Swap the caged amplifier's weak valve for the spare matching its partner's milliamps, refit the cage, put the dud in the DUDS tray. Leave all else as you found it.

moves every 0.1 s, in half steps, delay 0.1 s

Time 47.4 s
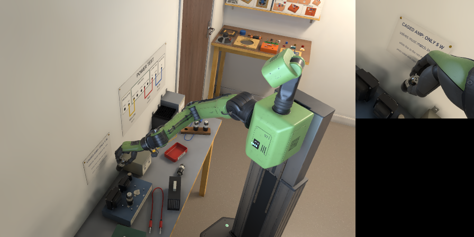C539 R444777507462592493409463518022t515527624i524564626m507564625r490542556e531749564

R508490528492554481500
R513488525492552481500
R517484523494550480500
R518484518495542482500
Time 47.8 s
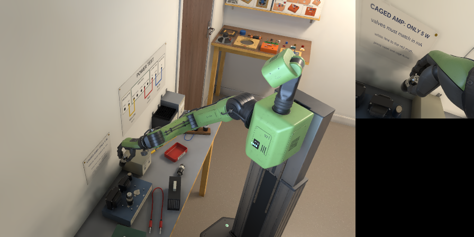C539 R446775512473596500419477554022t515527624i524564626m506565626r490543556e527754553

R516486509495532487500
R514490506497522490500t501511497i499494498
Rt501509498i499495499m501496499
hold
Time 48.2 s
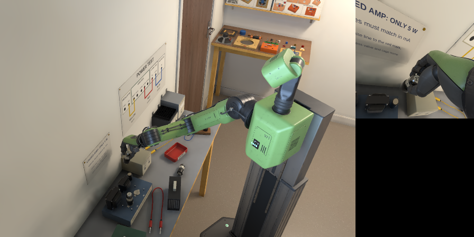C539 R450773514482598501430486570023t515527624i524564626m506565626r490543556e524754548

hold
hold
B498500505
B491500517
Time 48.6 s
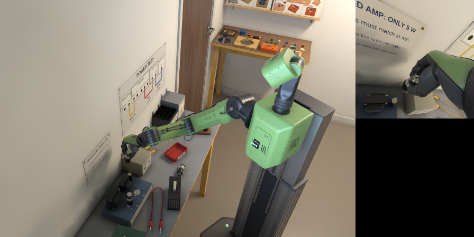C539 R450773514482598502430486570023t515527624i524564626m507565626r490543556e523754547

B481499533
B472499545
B466499550
R503496501 B463499556
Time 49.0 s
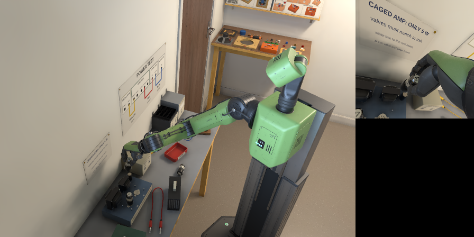C539 R454773499482598499422486561023t515527624i524564626m507565626r490543556e524754541

B463499559
B466499556
B471500549
B480500535
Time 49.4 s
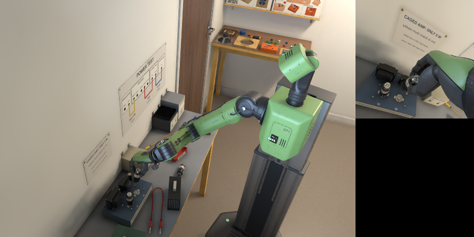C539 R467773481483598496412486546023t515527624i524564626m507565626r490543556e527754535

R500502500 B489500518
hold
R496502499
hold
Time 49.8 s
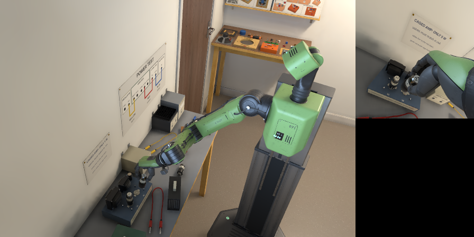C539 R471773478483598495410486542023t515527624i524564626m507565626r490543556e528754535

hold
hold
hold
hold
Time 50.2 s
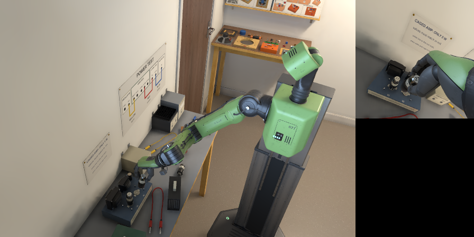C539 R470773477483598495410486542023t515527624i524564626m507565626r490543556e528754534

hold
hold
hold
R495510509503508496500
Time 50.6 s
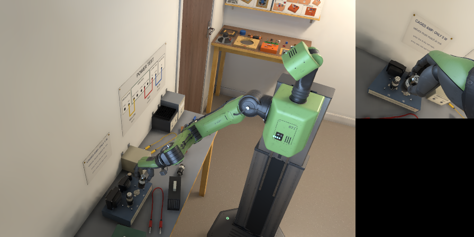C539 R470773477483598495410486541023t515527624i524564626m507565626r490543556e528754534

R488524518507516489500
R482540531510526483500
R477552543512536480500
R467560544504542485500
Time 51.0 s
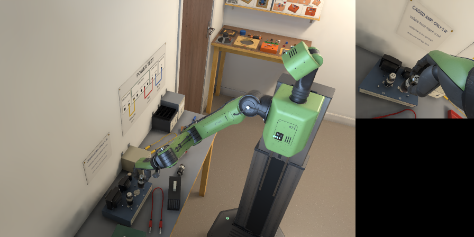C539 R467781483494600503418493556023t515527624i524564626m507565626r490543556e527755529

R460562537497546490500
R467552526496540497500t502511498i498493498m499495498
R478536517496528499500t502512497m499494497
R489518509498514500500
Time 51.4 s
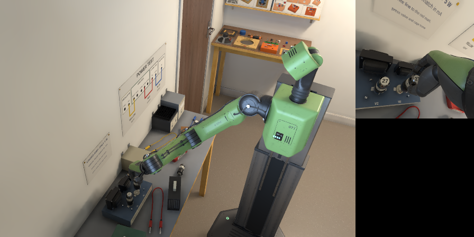C539 R461792489500600502437498577023t516527625i524564626m506565626r490543556e526754524

Rm500495498
hold
R500498502500500502500
hold
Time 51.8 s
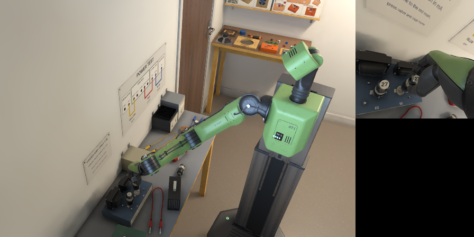C539 R460793490499600502438498579022t516527625i524564626m506564625r490543556e526754524

hold
R502500498
R504504498498498502500
R506508497499494504500
R504510499
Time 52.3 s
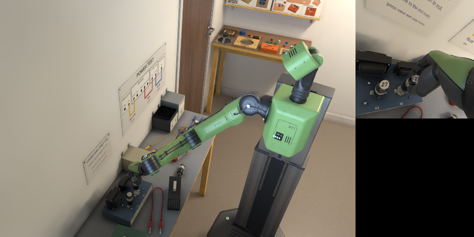C539 R460793489498600501437498578022t516527624i524564626m506564625r490543556e527755525

R500510498
R500510498498500500500t500512497
R500512498
R502512500
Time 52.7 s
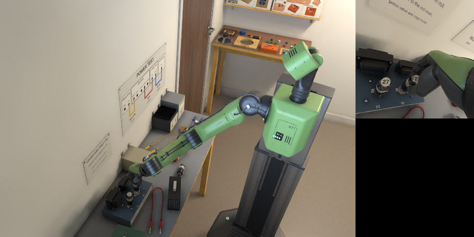C539 R461796489497600500436498577022t516527624i524564626m506564625r490543556e528755525

R502512502
R500512500
R500512500
R500510498500500500500
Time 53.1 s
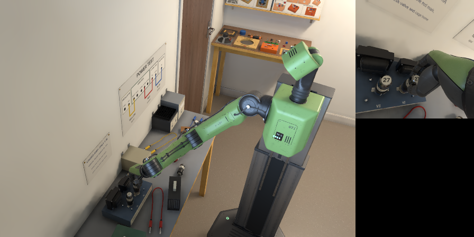C539 R461798489497600499436499577022t515527624i524564626m506565625r490543556e528756525

R500510500
R500510500500500500500
R500512500
R500512500500498500500
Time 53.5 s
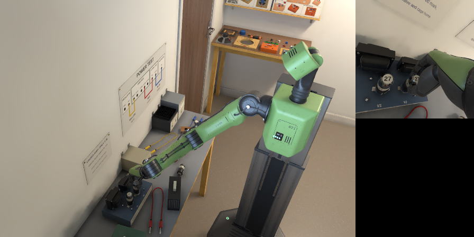C539 R461801489498600499436499577022t515527624i524564626m506565625r490543556e529757525

R500512500
R502510500500500500500
R500498500
R500498500
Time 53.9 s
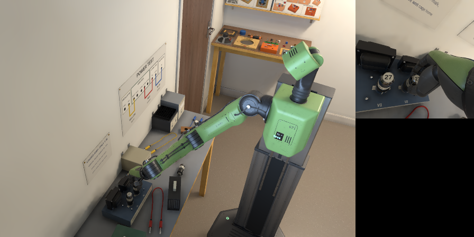C539 R461802489497600498436500577022t515527624i524564626m506565625r490543556e529757525

hold
hold
hold
hold
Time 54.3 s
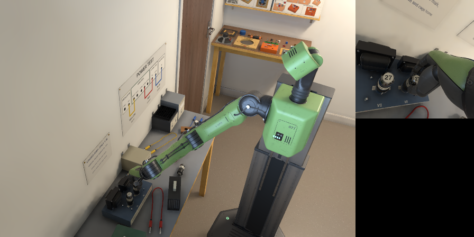C539 R461802489498600499436499577022t515527624i524564626m506565625r490543556e529757525

R502508500t500516495i499491497m500493498
R504514499t502526490i498486495m499488495r500500501
R506518501500498500500t504535485i497481493m499483493
R506524501500498498500
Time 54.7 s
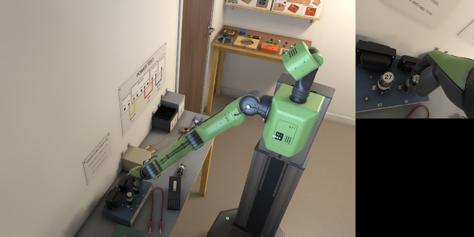C539 R461802489497600498435500576021t515529624i524564625m506565625r490543556e529757526

R506528501500498498500i497480493
R506532501m500482492r500500499
R508534503i497480493
R508534503
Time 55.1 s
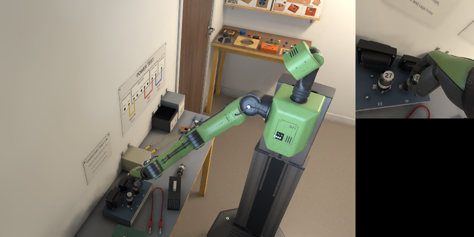C539 R461803489496600497434499575020t515530623i524564626m505565625r490543556e530757526

R508534503501500496500
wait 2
R504524503t503528489i497482494m500484494
R502516502501502496500t502525491i497484495m500485495
R500506500t502523492i497485495m500486495
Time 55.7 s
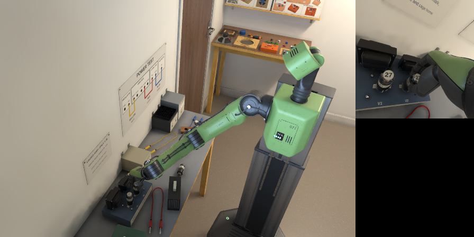C539 R461803489496600498434499575020t516530623i525564626m506565625r490543556e529757526

R500500500502502498500t502522493i497486496m500487496
R498496500t502521493i497487496
R498494500500502500500t502520493m500488496
Rt501517495i497490497m500490497
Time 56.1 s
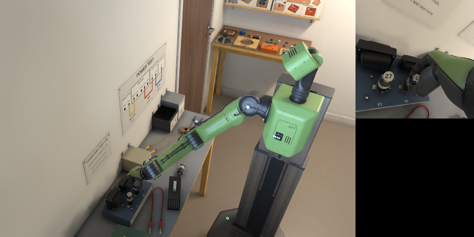C539 R461802489498600499435499576021t516529624i525564626m506565625r490543556e529757526

Rt501515496i498491497m500492497
Rt502517495m500491496
Rt502520494i498490497m500490496
Rt502516496i498492498m500492497
Rt500505499i499497499m500497499
Rt500499500i500501500m500501500
Rt500498500i500502500m500502500
Rt500497500i500503500m500503500
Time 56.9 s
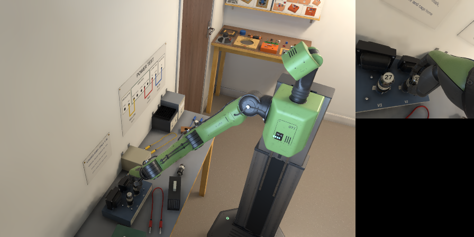C539 R460802489497600498436500576025t515526624i525565626m506567626r490543556e529757526

Rt500496500i500504500m500504500
R502500500t500494500i500508500m500506500r500498504
Rt500496500i499506500r500499505
Rr500499506
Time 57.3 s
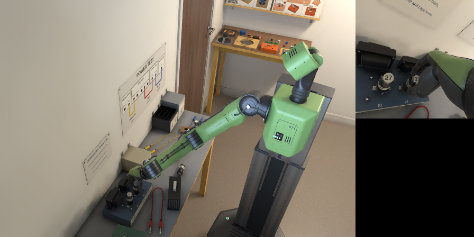C539 R460801489497600498436499576036t515521624i524572626m506572626r490542558e529757526

Rr500499506
R500498500
R500480500502500500500r500499503
R504458499502500502500
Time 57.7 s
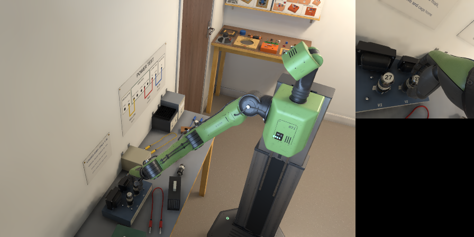C539 R461801489497600499436499576039t515520624i524574626m506574626r490541565e529756526

R518438496505490505500
R537432491507478505500
R565448486508464503500
R590474480508454499500
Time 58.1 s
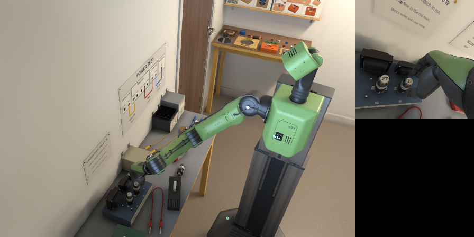C539 R466788488494600502428494569039t515520624i524574626m506574626r490540566e529756532

R602488479506448497500
R602490479504448498500
R600488481504448498500
R597486486504452498500
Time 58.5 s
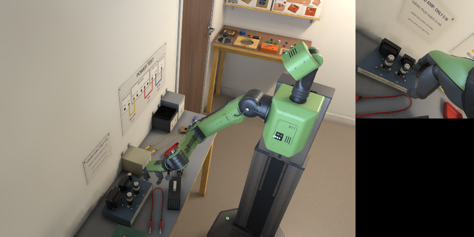C539 R486785484493600504408492538039t515520624i524574626m506574626r490540566e536759542

R581486490502462498500
R562488494502474498500
R534494496502486498500
hold
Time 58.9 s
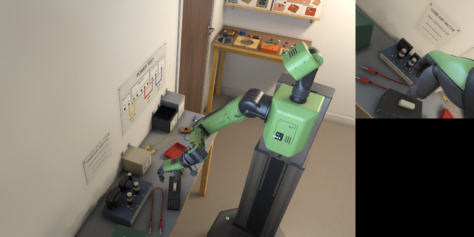C539 R502782483493600504401492513039t515520624i524574626m506574626r490540566e540760547

hold
hold
hold
R502500500
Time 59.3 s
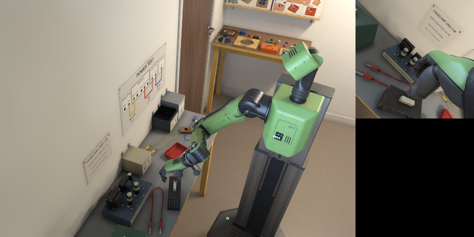C539 R502782483494600504401493512039t515520624i524574626m506574626r490540566e541761547

hold
R502500498500500500500
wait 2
R500500500
hold
B496500498
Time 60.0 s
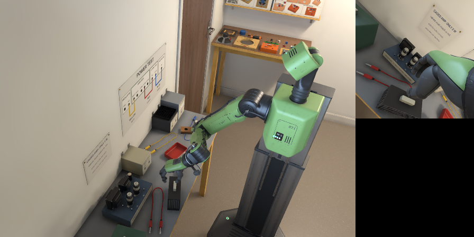C539 R502782483494600504401493512039t515520624i524574626m506574626r490540566e541761547

B485500493
B473500488
B470500488
B479500492
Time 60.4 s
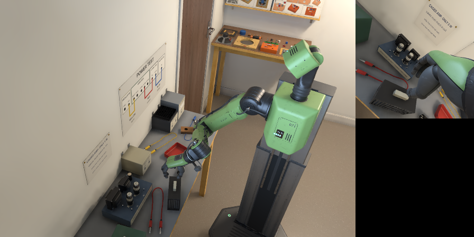C539 R506782494494600504401493515039t515520624i524574626m506574626r490540566e547761557

hold
hold
hold
hold
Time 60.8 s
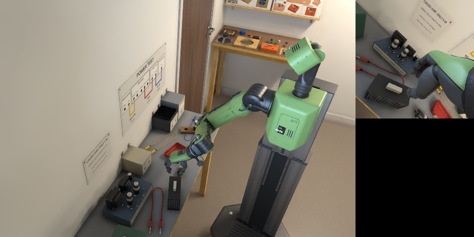C539 R507782495494600505401493516039t515520624i524574626m506574626r490540566e548761559

hold
hold
hold
hold
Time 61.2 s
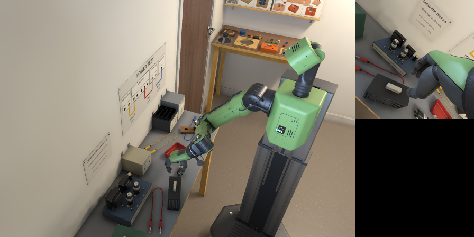C539 R507782496494600504401493516039t515520624i524574626m506574626r490540566e548761559

R500520490498494498500t500502499i500497499m500498499
R501540484497490494500t501509499i500494499m500495499r500500499
R500560478497484492500t500502500i500497500m500498500r500500501
R498568474497480492500t501508499i500495499m500496499r500500499
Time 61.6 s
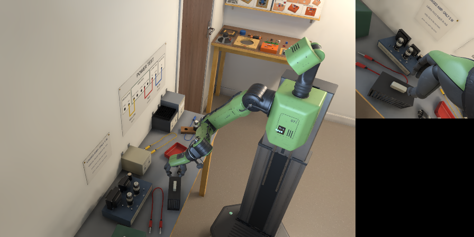C539 R507789493497600502400497509029t515526624i524569625m506570625r490540565e552763559

R499562482497484494500t500498500i500501500m500500501r500500501
R501546494495490497500
R502534500498494498500t499496501
R500526500498496498500
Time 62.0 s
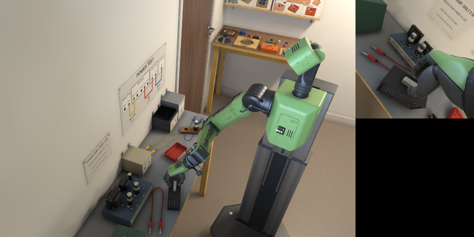C539 R507800491500600500400500500031t515524624i524570625m506570626r490540566e556765561

R500516500m500500499
hold
hold
hold
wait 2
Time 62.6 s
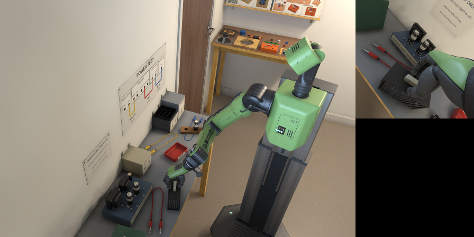C539 R507802491500600500400500499032t515523624i524570625m506570625r490540566e557765561

R498498498
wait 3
Rt500505500i500496500m500496500
hold
Rt500505500i500496500m500496500
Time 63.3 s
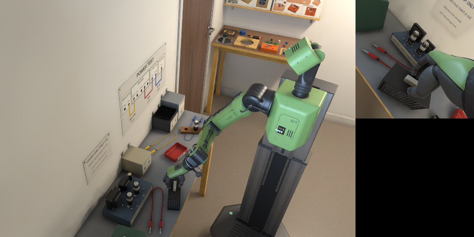C539 R507802491500600500400500499027t515526624i524568625m506568625r490540566e557765561

Rt500504500i500496500m500496500
Rt500504500i500496500m500496500
Rt500504500i500495500m500496500
Rt500504500i500495500m500495500
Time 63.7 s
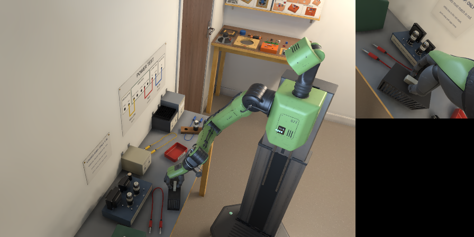C539 R507802491500600500400500499017t515531624i524563625m506563625r490540566e557765561

Rt500499500i500495500m500495500
Rt500499500i500495500m500495500
Ri500501500m500495500
Rt500502500i500499500m500500499
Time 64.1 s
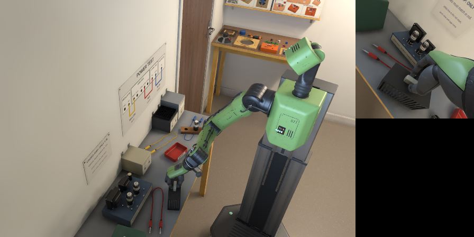C539 R507802491500600500400500500012t515531625i524558626m506557625r490540566e557765561

Rt501510497i499496498m500498498r500500499
Rt502518494i499491497m499494497r500500497
Rt502521492i498490496m499491496
R500488500t502519493r500500497
R502468498502504502500i498490496r500500497
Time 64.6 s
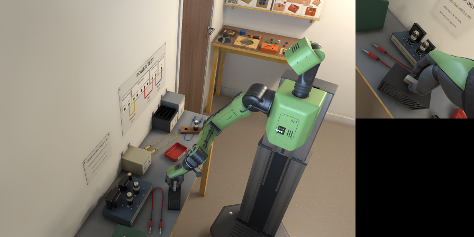C539 R507802491500600500400500500009t515534624i524558625m506557625r490540564e557765561

R501442494503506504500r500500497
R499418492503508506500r500500497
R490406489503508508500
R479402485504504510500t501519494r500501497
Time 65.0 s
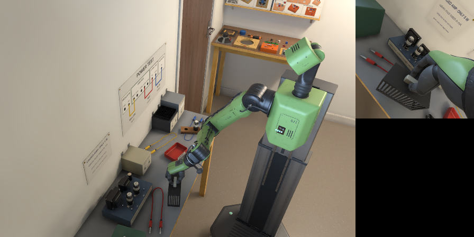C539 R507788490497600502400497504009t515534624i524558625m506557625r490540560e550764555

R460412480504502510500
R437426476504502510500
R419446475503508508500t502519493r500501499
R405460479502516502500
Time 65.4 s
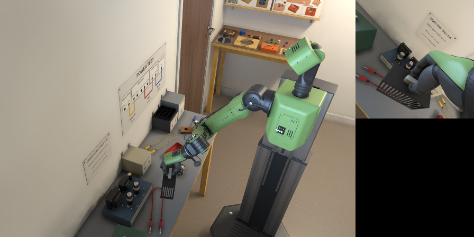C539 R496771485490599504401490507009t515534624i524557625m506557625r490541557e540760544

R400472484499524496500
R397478488497530492500r500501499
R397486492497528492500
R398492496495522495500
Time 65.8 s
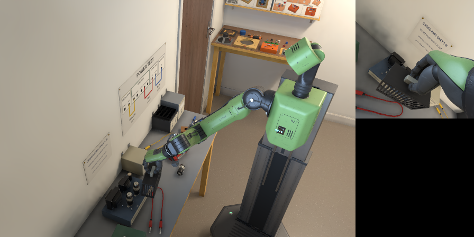C539 R475766482495600505403494525009t515534624i524557625m506557625r490543556e531753530

R410504496495514497500
R433516497495506497500
R459520499498502498500
R484512501
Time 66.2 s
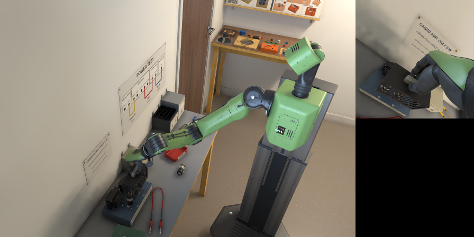C539 R458767481500600502406500533009t515534624i524557625m506557625r490543556e527747524

hold
hold
hold
R496520503498504500500
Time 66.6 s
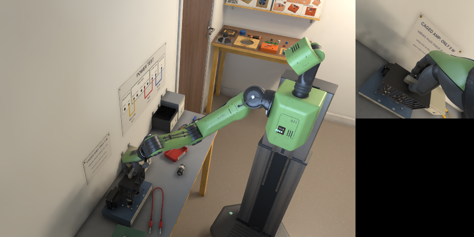C539 R457768481500600502406499533009t515534624i524557625m506557625r490543556e527748524

R495544505496508501500
R497562505496506499500
R499566504
R500554502
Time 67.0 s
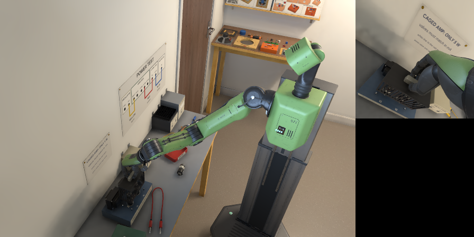C539 R456778482500600500407500536009t515534624i524557625m506557625r490543556e529751526

R502538502
R500524500498500500500
R500520500
R500518500500498500500
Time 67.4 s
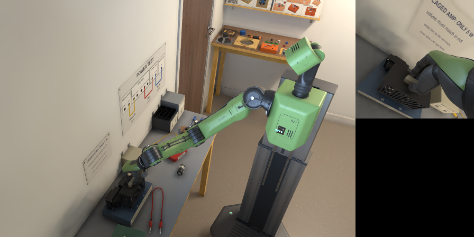C539 R456786482501600499407501536009t515534624i524557625m506557625r490543556e531753526

R502516500
R502510500
hold
hold
